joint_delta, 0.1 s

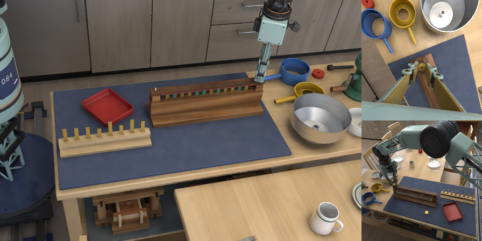R joints -12 60 57 0 63 -169, 1032 221 165, 0 0 -100, 1 -100 0, 27. Torso joints 166. Base. Camera 1019 -1042 1081, -14 70 -69, 96 27 8

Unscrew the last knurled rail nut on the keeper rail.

R501500500500500504515
